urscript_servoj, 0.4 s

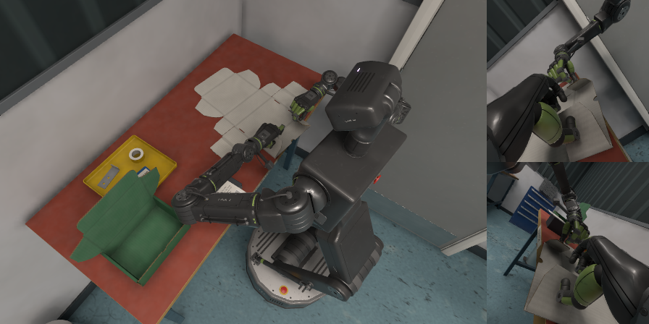R joints -10 54 2 107 124 -75 -84, 316 -233 923, 4 58 -82, 5 82 58, 17, tips 17 25 106, 17 70 107, 6 44 75, -10 40 66, -21 39 60. L joints 65 32 -99 113 92 -7 -32, 320 -110 926, 0 -58 -81, -2 81 -58, 16, tips 17 -25 106, 17 -69 108, 6 -44 74, -10 -40 66, -22 -39 59. Torso joints 456. Base. Camera -55 546 1969, 33 -39 -86, -73 -68 3
servoj([-0.1767, 0.9412, 0.0401, 1.8631, 2.1713, -1.3171, -1.4574]) # right
rq_move(211) # right
set_thumb([0.017, 0.025, 0.106]) # right
set_index([0.017, 0.070, 0.107]) # right
set_middle([0.006, 0.044, 0.075]) # right
set_ring([-0.010, 0.040, 0.066]) # right
set_little([-0.021, 0.039, 0.060]) # right
servoj([1.1271, 0.5663, -1.7283, 1.9728, 1.6139, -0.1242, -0.5631]) # left
rq_move(212) # left
set_thumb([0.017, -0.025, 0.106]) # left
set_index([0.017, -0.069, 0.108]) # left
set_middle([0.006, -0.044, 0.074]) # left
set_ring([-0.010, -0.040, 0.066]) # left
set_little([-0.022, -0.039, 0.059]) # left
set_torso([0.456])
set_base([0.000, 0.000, 0.0000])

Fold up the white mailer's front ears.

servoj([-0.1610, 0.9041, -0.0116, 1.8423, 2.1311, -1.2995, -1.4829]) # right
rq_move(207) # right
set_thumb([0.017, 0.024, 0.107]) # right
set_index([0.017, 0.070, 0.108]) # right
set_middle([0.006, 0.043, 0.074]) # right
servoj([1.0530, 0.5293, -1.6962, 1.9152, 1.6366, -0.1396, -0.6421]) # left
rq_move(209) # left
set_thumb([0.017, -0.024, 0.107]) # left
set_index([0.017, -0.070, 0.108]) # left
set_middle([0.006, -0.044, 0.075]) # left
set_ring([-0.010, -0.041, 0.066]) # left
set_little([-0.021, -0.039, 0.059]) # left
set_base([0.000, 0.000, 0.0001])
